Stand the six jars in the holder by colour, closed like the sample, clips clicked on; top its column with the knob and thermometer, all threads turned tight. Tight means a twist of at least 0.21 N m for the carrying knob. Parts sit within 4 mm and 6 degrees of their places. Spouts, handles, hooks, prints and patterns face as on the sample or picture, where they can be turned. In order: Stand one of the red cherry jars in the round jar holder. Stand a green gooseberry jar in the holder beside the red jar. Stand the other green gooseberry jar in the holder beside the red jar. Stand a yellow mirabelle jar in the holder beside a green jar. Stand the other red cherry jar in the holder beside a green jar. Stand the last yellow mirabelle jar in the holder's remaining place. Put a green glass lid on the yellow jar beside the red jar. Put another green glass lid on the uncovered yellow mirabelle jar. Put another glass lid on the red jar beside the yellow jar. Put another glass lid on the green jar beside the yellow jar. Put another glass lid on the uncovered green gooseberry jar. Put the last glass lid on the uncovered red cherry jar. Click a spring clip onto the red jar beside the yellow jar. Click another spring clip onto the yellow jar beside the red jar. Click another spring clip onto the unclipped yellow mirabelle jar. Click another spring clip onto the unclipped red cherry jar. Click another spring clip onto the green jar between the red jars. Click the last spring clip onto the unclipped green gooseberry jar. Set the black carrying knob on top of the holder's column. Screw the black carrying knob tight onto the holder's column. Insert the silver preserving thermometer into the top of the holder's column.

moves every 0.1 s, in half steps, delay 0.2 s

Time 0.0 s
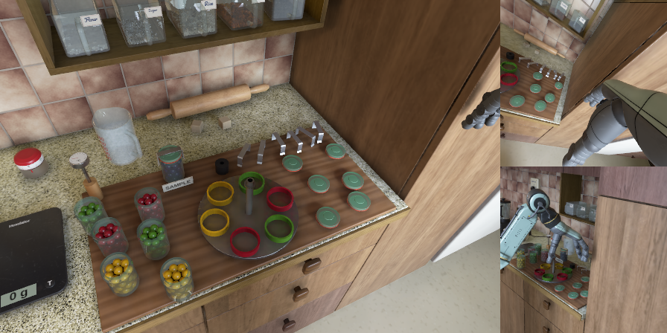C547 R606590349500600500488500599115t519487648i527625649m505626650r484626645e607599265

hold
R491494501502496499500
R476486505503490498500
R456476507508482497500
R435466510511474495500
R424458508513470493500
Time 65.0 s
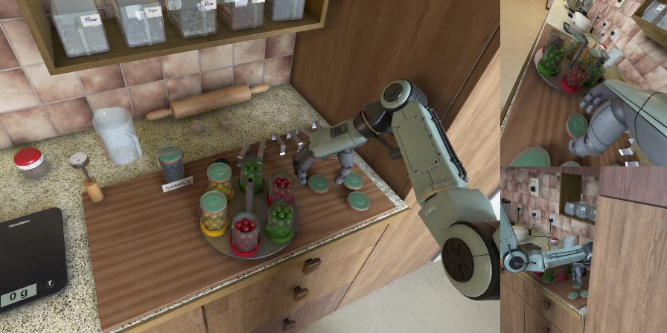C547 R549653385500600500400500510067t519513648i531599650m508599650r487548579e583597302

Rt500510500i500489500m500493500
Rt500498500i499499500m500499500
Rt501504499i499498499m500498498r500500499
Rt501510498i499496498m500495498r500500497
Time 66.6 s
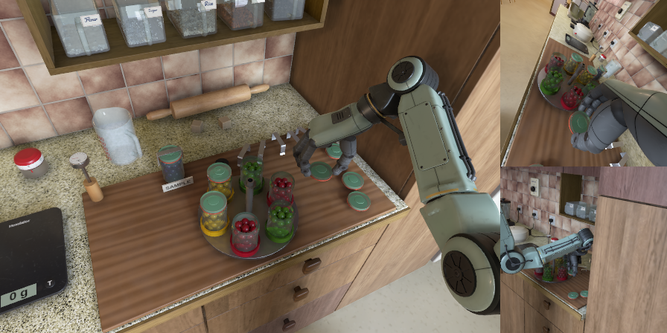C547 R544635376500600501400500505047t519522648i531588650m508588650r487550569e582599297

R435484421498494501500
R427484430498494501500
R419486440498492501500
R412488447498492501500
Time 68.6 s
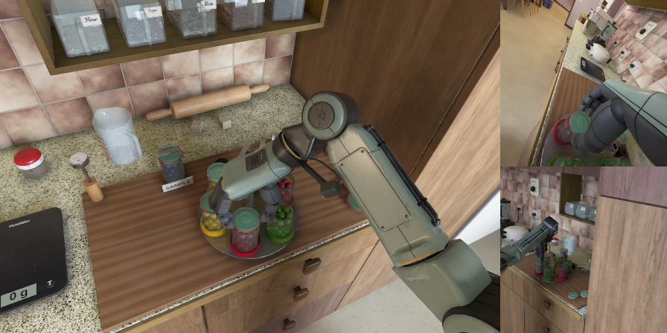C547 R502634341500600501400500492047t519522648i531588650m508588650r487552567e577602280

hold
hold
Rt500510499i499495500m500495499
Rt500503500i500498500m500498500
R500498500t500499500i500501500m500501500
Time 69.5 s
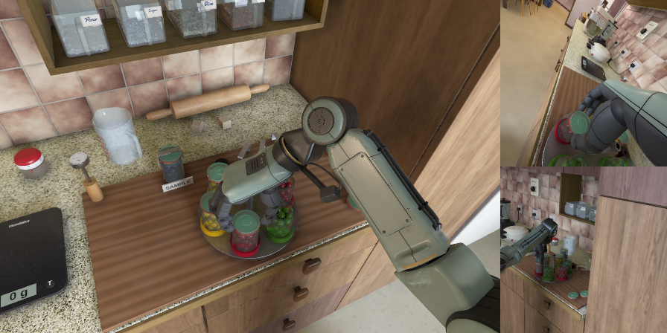C547 R502635341500600501400500492051t519520649i531589650m508590650r487552567e578602279

R550466521499514498500t501494500i500508500m500507500r500498505
R572482532499520498500t501491500i500510499m500510499r500499506
R585498539500524500500r500499506
R591510540500524500500t500497500i499504500r500499506
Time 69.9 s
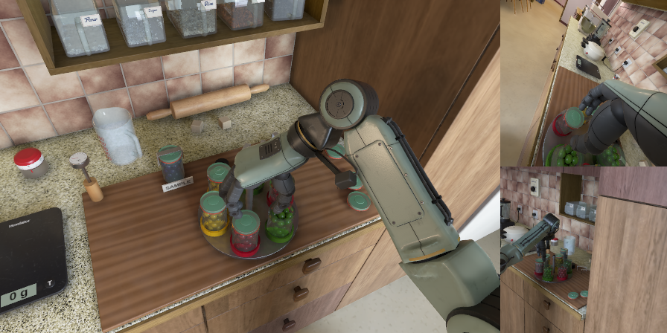C547 R509627344500600501400500500060t519516649i531595650m508595650r487551570e578602280

R591516540499524498500r500498505
R590518539499524498500r500498504
R590518539499526498500
R591518540500526497500
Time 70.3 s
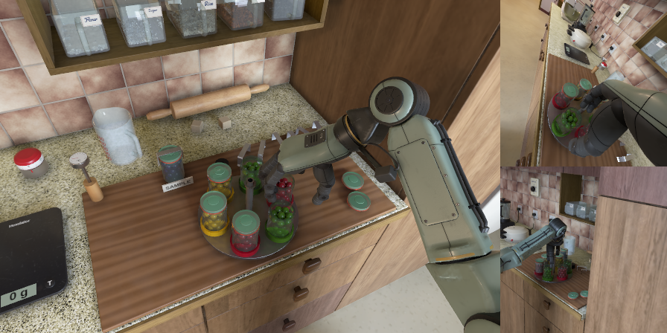C547 R529630353500600500402499518071t519511649i531601650m508601650r487549578e582602276

R591518540500524497500r500500501
R590518539500524497500
R588520540500526497500
R588528540502526499500
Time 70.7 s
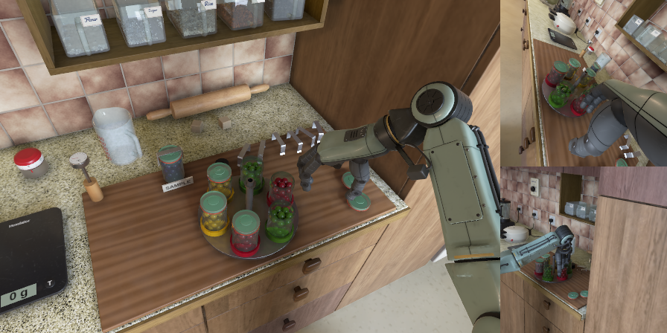C547 R548633362499600500407499536071t519511649i530601650m508601650r487548580e584602274

R583538536500524500500
R567552531499524498500
R549558524500522497500
R527550513500514497500
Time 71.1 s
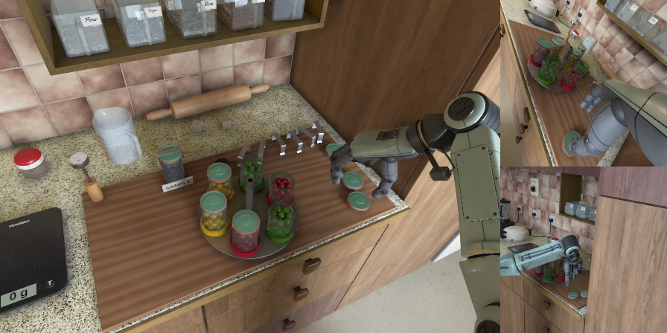C547 R566640370499600500415499553071t519511649i530601650m508601650r487548580e585602275

R510536503500508497500
R503520500
R500508500502502499500
hold
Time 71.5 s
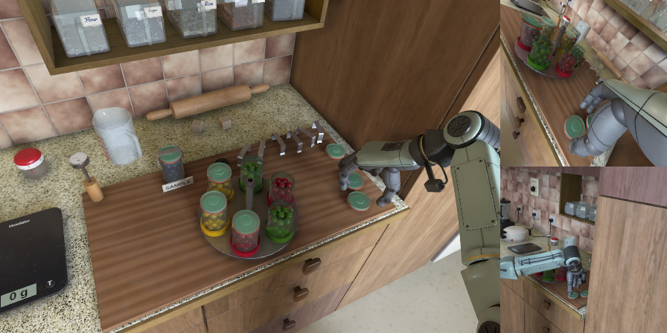C547 R572649372500600499421500561071t519511649i530601650m508601650r487548580e585602274

hold
R500516500t500502500i500498500m500498500
R500530500t500506500i500495500m500495500
R500530500t500509500i500492500m500492500
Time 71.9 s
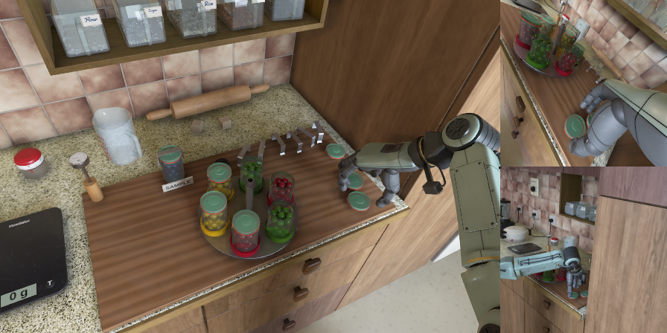C547 R572650372500600500421500561071t519511649i530601650m508601650r487548580e585602273

R500522500t500511500i500490500m500490500
R500512500t500511500i500489500m500489500
Rt500510500i500489500m500489500
Rt500500499i500500499m499500500r500500499
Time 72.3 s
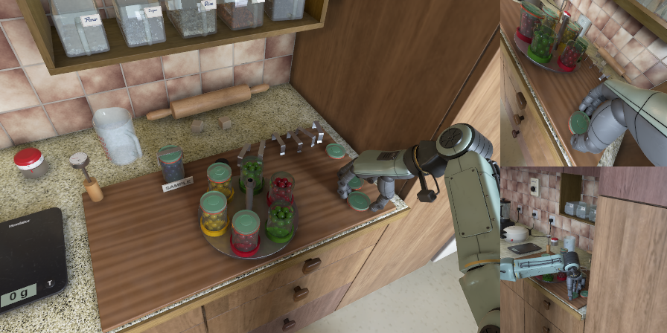C547 R572656372500600500421500561050t519522649i530591650m508591650r487548580e585602273

Rt501506499i500500499m500500499r500500497
Rt501512498i499498499m500498498r500500496
Ri499496499m500496498r500500496
Rt501512498i499492499m500493498r500500496
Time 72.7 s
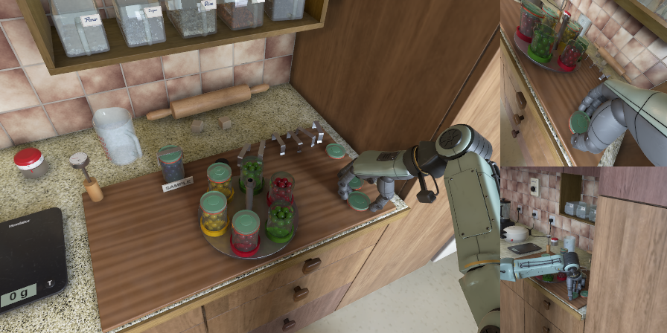C547 R572656372500600500421500561049t520522648i531590650m508590650r487548578e585602273

R500496500r500500497
R497478500m500493499r500500497
R491456501t500512498r500501497
R469436505
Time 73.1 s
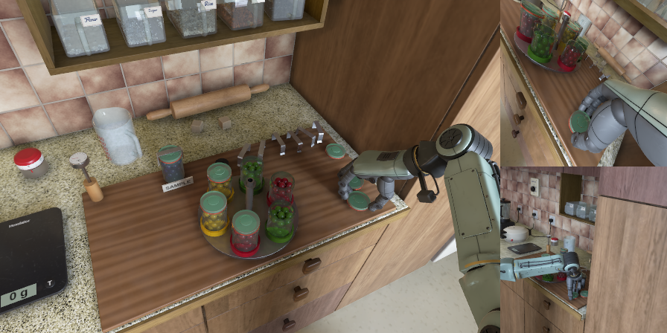C547 R572655372500600500421500561047t520523648i531589650m508589649r487548573e585602273

R445424510500502500500i500494499r500501497
R423432513
R406448516
R396462516r500502499
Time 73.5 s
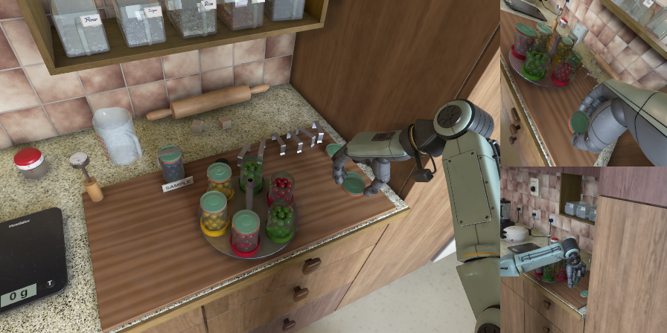C547 R563641374500600500422500562047t519523648i531589650m508589650r487550569e585602274

R394470517500502503500
R394472517
R393474516501502502500
R391476517
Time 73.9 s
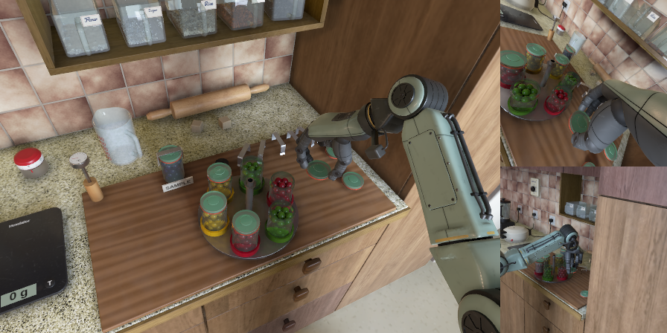C547 R541633377501600500422501563047t519523648i531589650m508589650r487551568e582602281

R392480519
R399490517
R410502516501502502500
R438514510
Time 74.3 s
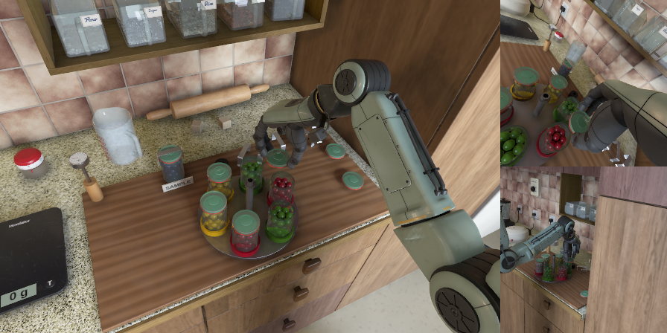C547 R517628381501600500423501564047t519523648i531589650m508589650r487552568e576600290

R469522505
R492518503
R500508500
hold
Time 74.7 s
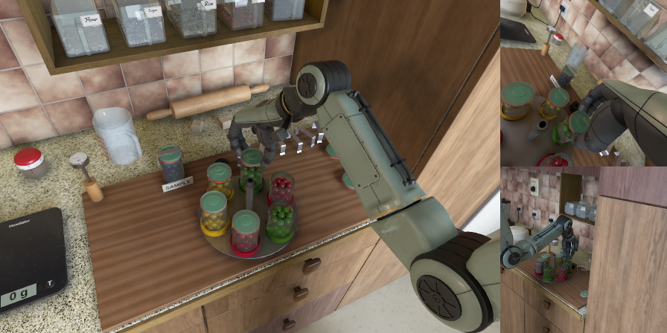C547 R505632383501600500423501564047t519523648i531589650m508589650r487552568e571599295

hold
hold
R502506499
R503512498
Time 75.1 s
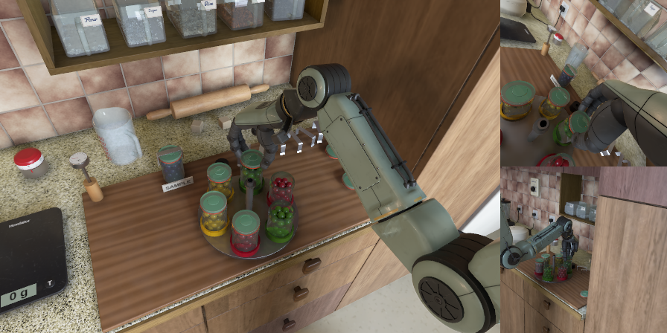C547 R505632383500600500423500564047t519523648i531589650m508589650r487552568e571599294

R504516499
R503514500
R500508500
hold
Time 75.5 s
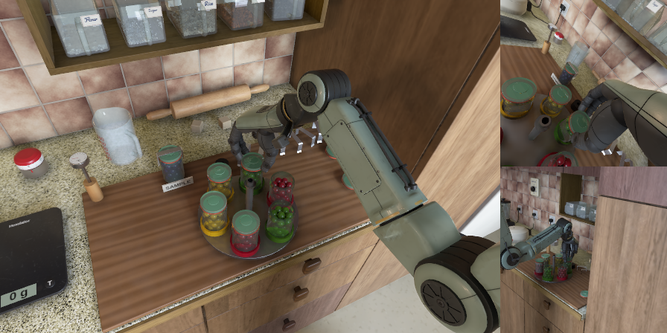C547 R506635382500600500423500564047t519523648i531589650m508589650r487552568e572599294

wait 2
Rt501509499i499495500m500495499
R500500500t500503500i500498500m500498500
R500498500t500499500i500501500m500501500
R500496500
R500484500i500501500m500501500
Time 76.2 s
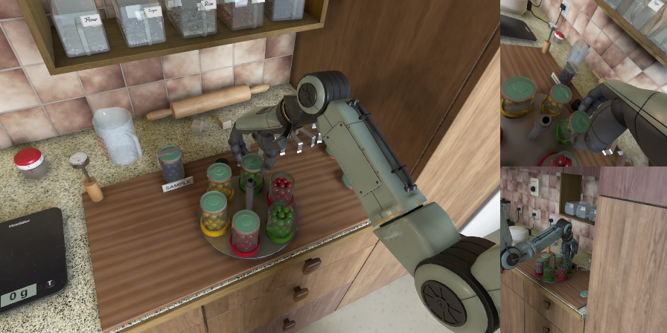C547 R506635382500600500423500564049t519522649i531589650m508589650r487552568e572599293

R506472501t500499500i500501500m500501500
R532468504500506500500t500497500i500503500m500503500r500499501
R564474506500510500500t500493500i500507500m500507500r500498506
R589496507499514498500t500491500i500509500m500509500r500497508
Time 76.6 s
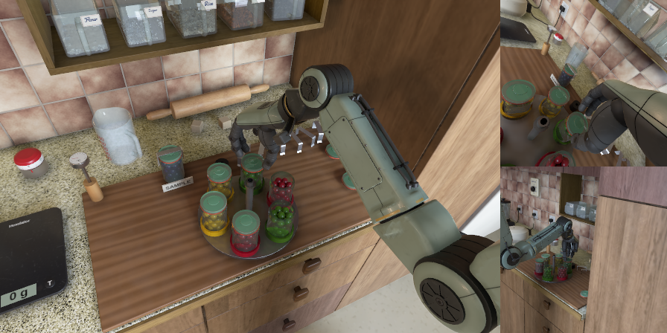C547 R507631383500600501424500565051t519521649i531591650m508591650r487552568e571599294

R600518509499516498500i500507500m500507500r500498508
R604530511500516500500r500499505
R604534511500516500500r500500503
R603536509499516498500r500500502
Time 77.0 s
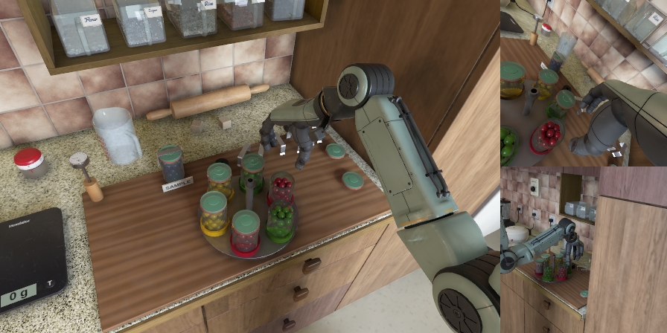C547 R527632384500600500431500572069t519512649i531600650m509600650r487548577e577600289

R603534509499518498500
R603536509500518500500
R601536511502516499500
R595536508500516497500
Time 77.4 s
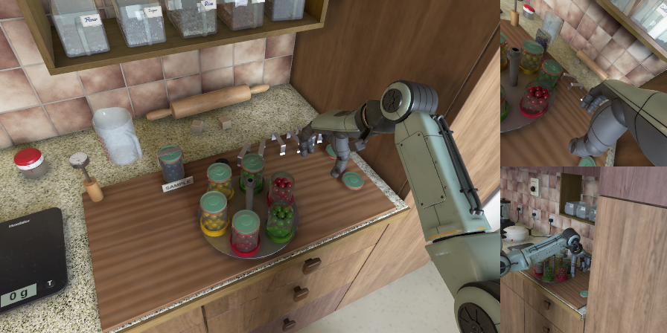C547 R549639387499600500441500581071t519511649i531600650m509601650r487548579e582602283

R583536509500514497500
R559534507499510498500
R532528504499508498500
R514516502
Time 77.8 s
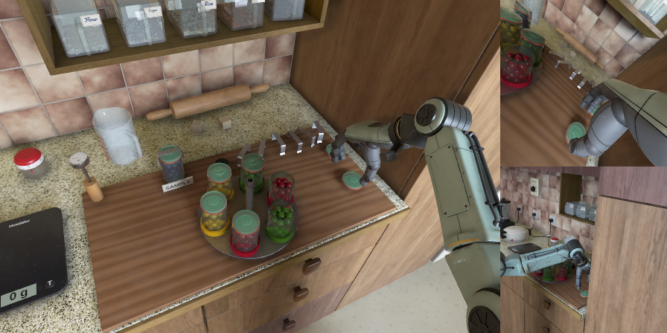C547 R569647389499600500450500587071t519511649i531600650m509601650r487548580e584602280

hold
R500500500
hold
hold
R498516501t500504500i499496500m500496500
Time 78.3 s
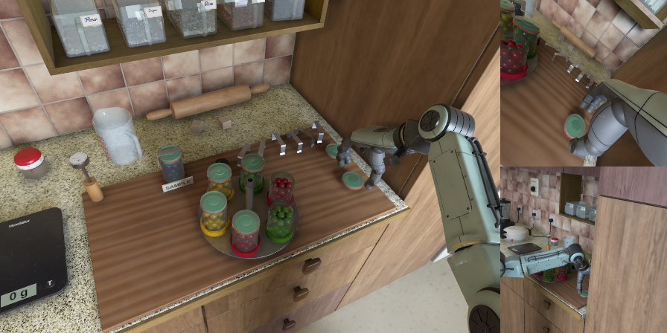C547 R572650389500600500453500588071t519511649i531600650m509601650r487548580e585602280

R498530501t500508500i499493500m500493500
R498530501t500510500i500490500m500490500
R500520500502500499500t500511500i500490500m500490500
R500512500t500510500i500490500m500489500
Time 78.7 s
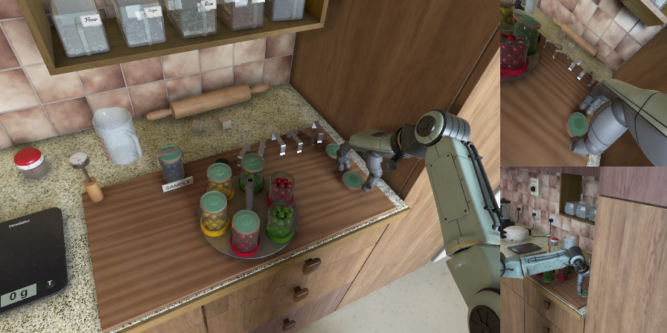C547 R572654389500600499452500588060t519517649i530595650m508596650r487548580e585602280

Rt500497500i500499500m500495500
Rt501501499i500498499m500499499
Rt501508499i499497499m500498498r500501497
Rt501514498i499495499m499496498r500500496
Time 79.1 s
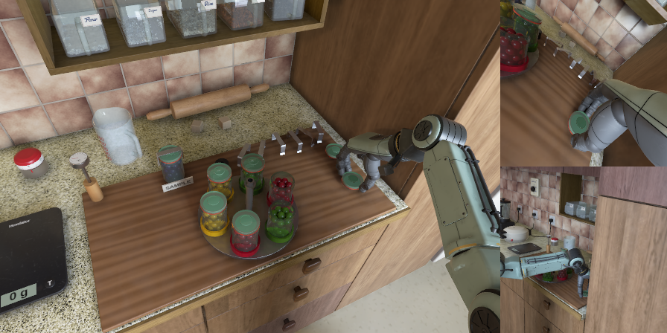C547 R572656389500600500453500588050t519520649i531589650m509588651r487548580e585602279

hold
Rt501513498i500493499m500494499r500500497
R500498500r500500497
R497480500r500500497
